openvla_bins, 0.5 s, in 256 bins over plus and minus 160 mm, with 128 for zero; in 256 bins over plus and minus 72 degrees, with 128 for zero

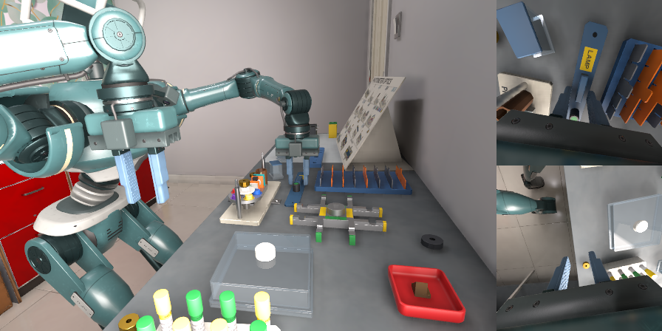R -148 41 411, 9 95 29, 98 -3 -19, 36. L 138 39 772, 8 95 29, 95 2 -31, 30. Base. Camera 290, -8 -95 -29

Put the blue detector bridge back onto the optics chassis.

128 128 128 128 128 128 83 128 128 128 128 128 128 0 128 128 128
